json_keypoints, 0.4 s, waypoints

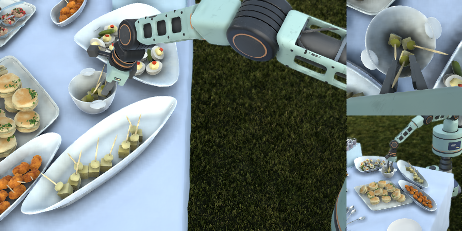R 348 -756 804, 28 -33 -90, -59 -80 11, 20. Camera 914 252 1866, -44 -55 -71, -79 61 2
{"arm": {"points": [313.8, -716.3, 912.2, 359.5, -739.8, 801.9, 335.7, -772.0, 806.2]}}

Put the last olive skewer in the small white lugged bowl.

{"arm": {"points": [323.1, -718.3, 889.2, 368.3, -742.8, 779.0, 345.4, -773.7, 783.3]}}
